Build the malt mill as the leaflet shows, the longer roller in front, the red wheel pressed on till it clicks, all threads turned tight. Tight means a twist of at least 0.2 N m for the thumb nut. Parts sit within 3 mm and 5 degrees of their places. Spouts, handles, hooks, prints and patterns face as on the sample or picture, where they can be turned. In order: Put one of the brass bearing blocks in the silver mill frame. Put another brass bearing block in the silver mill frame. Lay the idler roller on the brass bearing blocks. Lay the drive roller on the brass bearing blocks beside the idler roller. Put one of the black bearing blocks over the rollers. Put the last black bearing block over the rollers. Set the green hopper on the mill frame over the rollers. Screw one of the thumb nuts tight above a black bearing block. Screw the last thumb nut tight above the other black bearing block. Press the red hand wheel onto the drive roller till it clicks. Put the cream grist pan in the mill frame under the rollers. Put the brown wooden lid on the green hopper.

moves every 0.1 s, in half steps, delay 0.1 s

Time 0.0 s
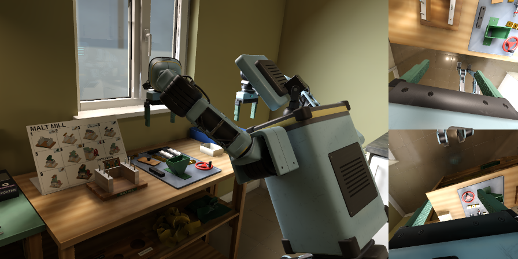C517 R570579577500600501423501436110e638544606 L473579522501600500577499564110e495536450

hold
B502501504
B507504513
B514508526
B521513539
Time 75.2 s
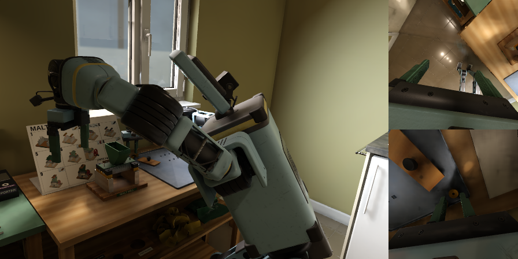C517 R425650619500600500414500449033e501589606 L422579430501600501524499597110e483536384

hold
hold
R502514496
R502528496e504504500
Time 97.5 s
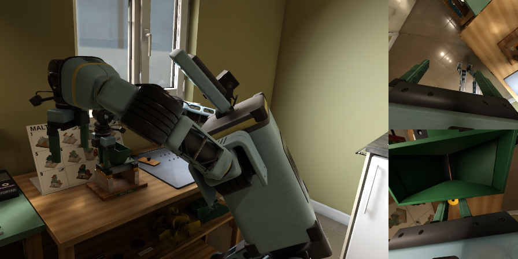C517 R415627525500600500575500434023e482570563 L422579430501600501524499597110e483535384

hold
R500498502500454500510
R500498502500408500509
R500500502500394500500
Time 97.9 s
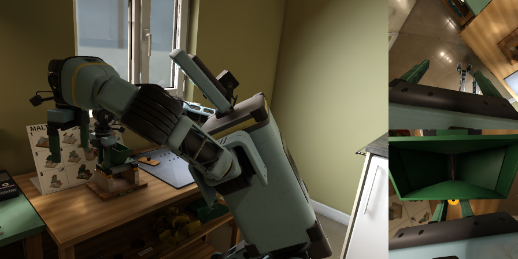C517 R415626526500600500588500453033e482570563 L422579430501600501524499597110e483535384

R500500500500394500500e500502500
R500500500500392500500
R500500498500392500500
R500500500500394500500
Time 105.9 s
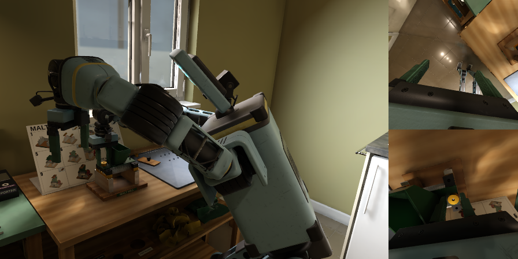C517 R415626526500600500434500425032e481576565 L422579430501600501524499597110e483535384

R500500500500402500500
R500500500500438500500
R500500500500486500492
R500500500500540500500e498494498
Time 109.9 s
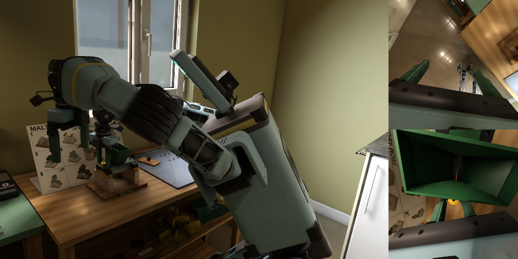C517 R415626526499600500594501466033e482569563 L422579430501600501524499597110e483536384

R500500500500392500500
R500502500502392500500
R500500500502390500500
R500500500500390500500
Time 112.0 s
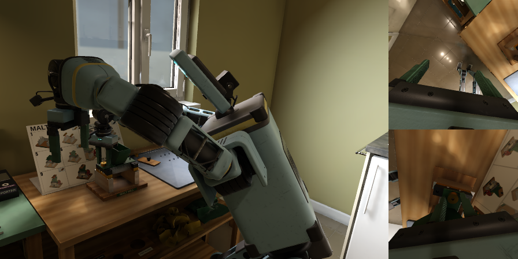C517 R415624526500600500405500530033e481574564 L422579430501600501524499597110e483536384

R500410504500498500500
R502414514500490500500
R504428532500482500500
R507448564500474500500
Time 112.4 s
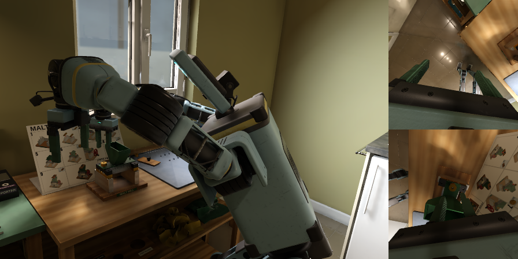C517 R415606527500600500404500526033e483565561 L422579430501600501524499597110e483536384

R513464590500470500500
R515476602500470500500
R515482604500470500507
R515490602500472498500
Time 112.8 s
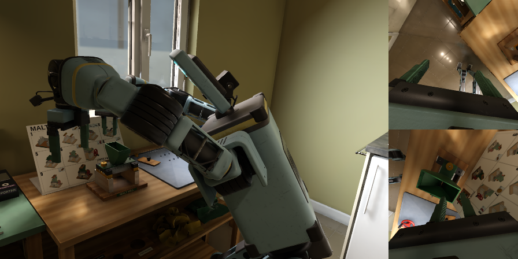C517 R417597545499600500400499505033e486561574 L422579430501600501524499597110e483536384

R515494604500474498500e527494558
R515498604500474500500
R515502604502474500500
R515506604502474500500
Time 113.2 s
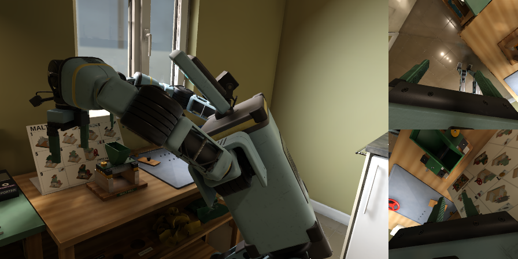C517 R421596568500600500401500484040e492561588 L422579430501600501524499597110e483536384

R515514604500474500500
R515522602500474500500
R513528600500474500500
R513536596500474500500
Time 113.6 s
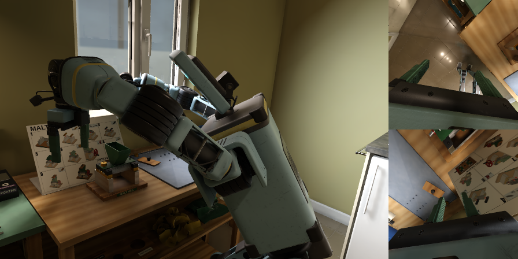C517 R424598591500600500406500465040e498563598 L422579430500600501524499597110e483536384

R513544594502474500500
R513554588502476500500
R513564580500476500500
R511574572500478500500
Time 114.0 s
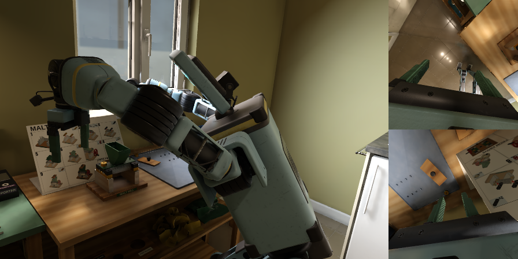C517 R427608611500600500415500447040e502569605 L422579430500600501524499597110e483536384

R509582562502480500500
R507592550502482500500
R506596538500486500500
R504596526500488500500
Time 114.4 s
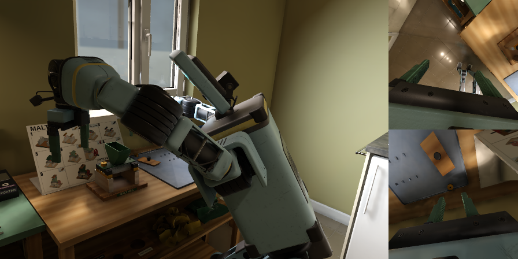C517 R429626625500600500424500435040e504578609 L422579430500600501524499597110e483536384

R502592516500490500500
R500576508500492500500
R500552502
R500526500
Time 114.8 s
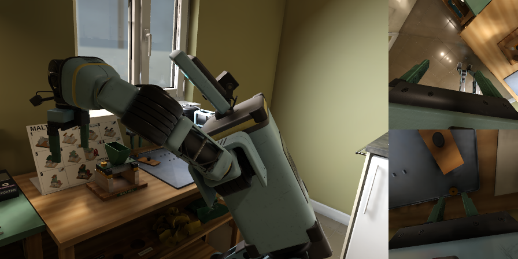C517 R429646629500600500430500429040e504588609 L422579430501600501524499597110e483536384

hold
hold
hold
hold
R500514500
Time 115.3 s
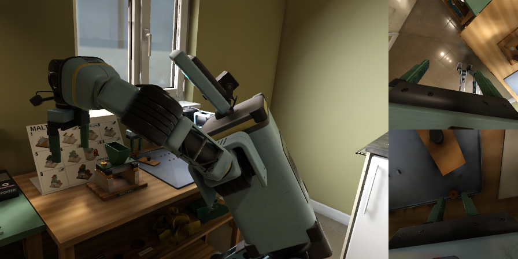C517 R429649629500600500430500429040e503589609 L422579430501600501524499597110e483536384

R500528498502500500500
R500534498
R500528500
R500518500
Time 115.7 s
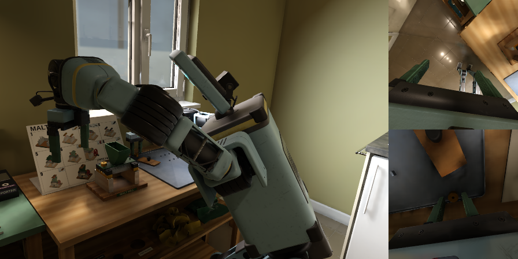C517 R429654629500600501430501429040e503591609 L422579430501600501524499597110e483536384

hold
hold
R500498500500500500497
R500498500500500500497
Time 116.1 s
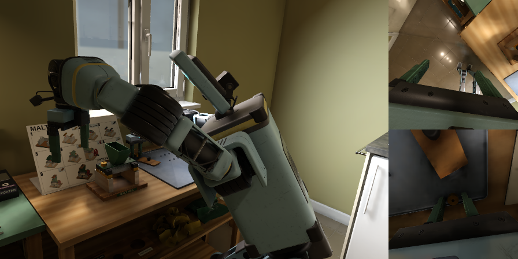C517 R429656629500600501430501429040e503593609 L422579430501600501524499597110e483536384

R500500500500500500497
R500500500500500500497
R500500500500500500497
R500500500500500500497
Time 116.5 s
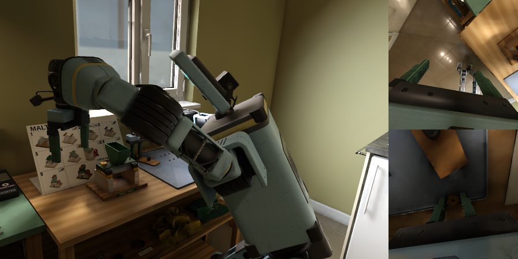C517 R429656629500600501430501429033e503593609 L422579430501600501524499597110e483536384

R500500500500500500497
R500500500500500500497
R500500500500500500497
R500500500500500500497
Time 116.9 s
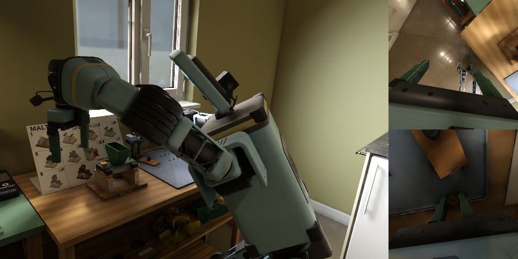C517 R429656629500600501430501429027e503593609 L422579430501600501524499597110e483536384

R500500500500500500497
R500500500500500500497
hold
R500500500500500500497
R500500500500500500497
R500500500500500500497
R500500500500500500497
R500500500500500500497
R500500500500500500497
R500496500500500500497
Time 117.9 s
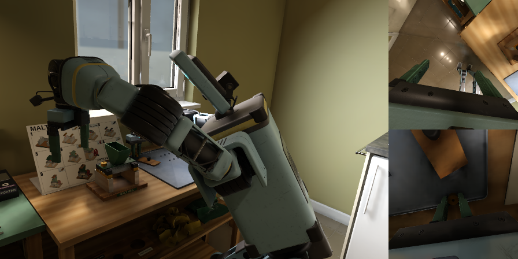C517 R429656629500600501430501429025e503593609 L422579430501600501524499597110e483536384

R500476500500498500497
R500452498500496500497
R502428490500490500497
R502410480500484500497e514448512
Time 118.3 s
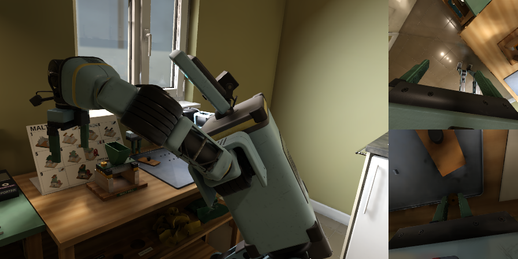C517 R429649629500600501432501427025e504590609 L422579430501600501524499597110e483536384

R502404466500478500497
R505410450498474500497
R507422436498470500497
R507430426500468500497
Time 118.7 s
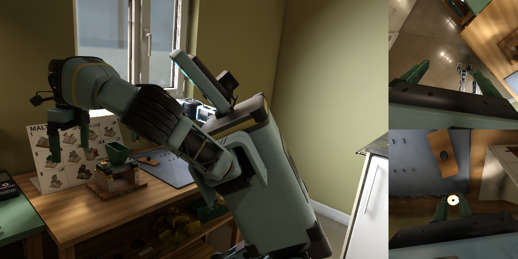C517 R430629620499600500446500416025e507579612 L422579430501600501524499597110e483536384

R507440416500466500497
R507452410498464498497
R509464408498464498497
R509470406500464500497
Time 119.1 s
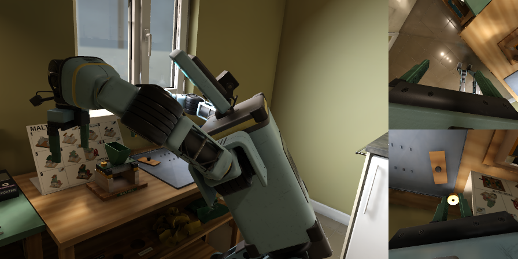C517 R432617601500600500470500405025e508573612 L422579430501600501524499597110e483536384

R509478406500464500497
R509484404498464500497
R509492404498464498497e482486478
R509496408500464498497
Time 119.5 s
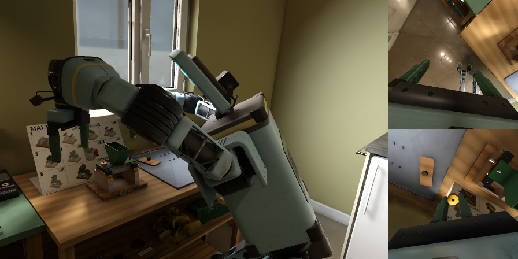C517 R434612580499600500498500400025e505571609 L422579430501600501524499597110e483536384

R509502410500464500497
R509506412498464500500
R507514416498466500497
R507518422500466500497
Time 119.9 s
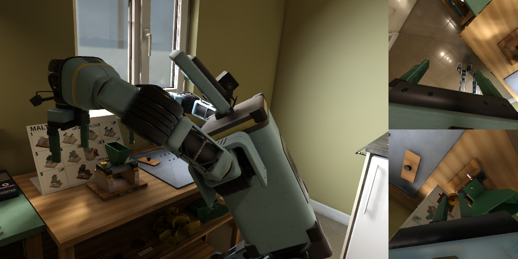C517 R436613560500600500525500403025e500570604 L422578430501600501524499597110e483536384

R507524440500466500500
R504528458498472500497
R502532478498482500497
R502530492500492500497
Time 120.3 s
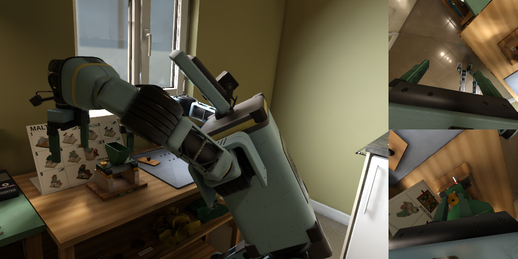C517 R438619548500600500547500412025e496572599 L422579430501600501524499597110e483536384

R500518500
hold
R500500500
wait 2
R500506500
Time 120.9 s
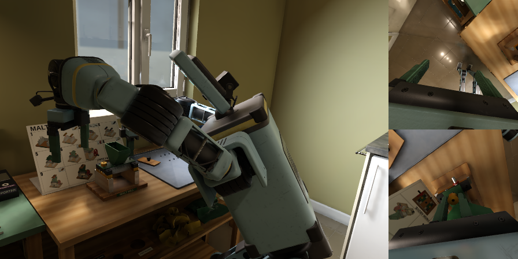C517 R438622548500600500548500412025e495574598 L422579430501600501524499597110e483536384

R500514500
R500520500
R500518500
R500512500500500500497
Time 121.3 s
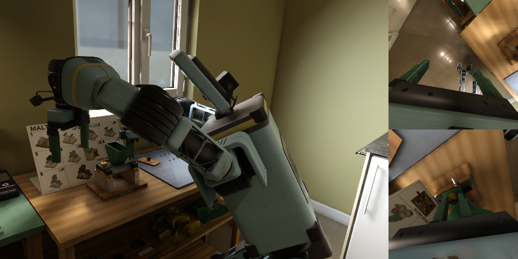C517 R438625548500600500548500412025e495576599 L422579430501600501524499597110e483536384

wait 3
R500502500500500500497
R500502500500500500497
R500502500500500500497
R500502500500500500497
R500502500500524500492
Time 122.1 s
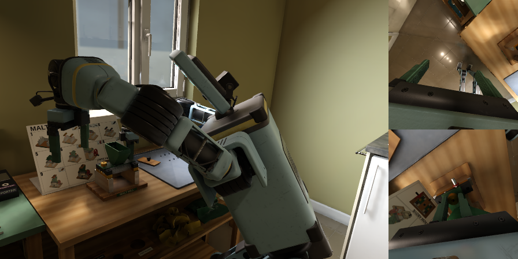C517 R438626548500600500548500412025e495576599 L422579430501600501524499597110e483536384

R500502500500568500500e502488500
R500502500500598500492
R500502500500608500500
R500502500500608500500
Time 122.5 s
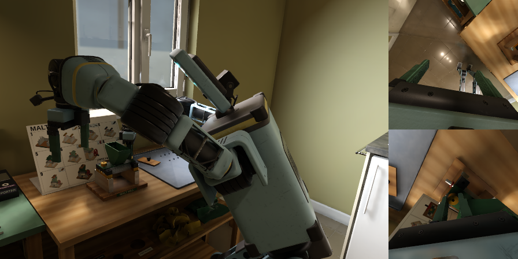C517 R437626548500600500496500400024e495575599 L422578430501600501524499597110e483535384

R500500500500608500500
R500500500500608500500
R500500500500608500500e500490500
R500500500500606500500
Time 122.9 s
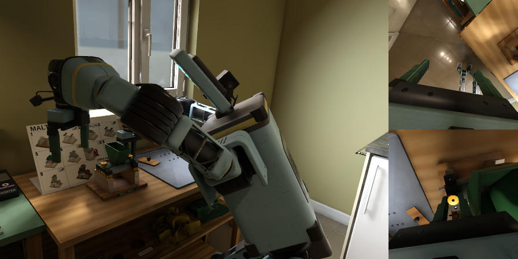C517 R438626548500600500424500435024e496574599 L422579430501600501524499597110e483535384

R500500500500608500500
R500500500500608500500e502488498
R500500500500608500500
R498500500500608500500
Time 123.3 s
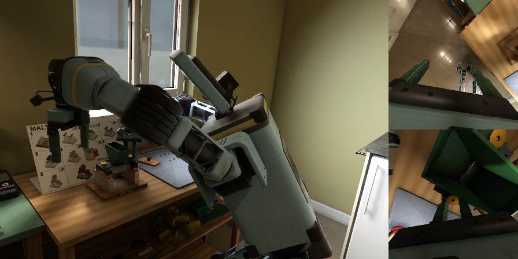C517 R438626548500600500401499511024e496572598 L422579430501600501524499597110e483536384

R498500500498608500500
R498500500498608500500e500490498
R498500500500608500500
R498500500500608500500
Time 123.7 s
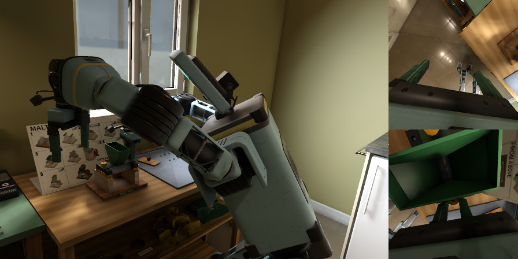C517 R438626548500600500440500580024e496570598 L422578430500600501524499597110e483536384

R498500500500608500500
R498500500500608500500e500488496
R498500500500608500500
R498500500500608500500
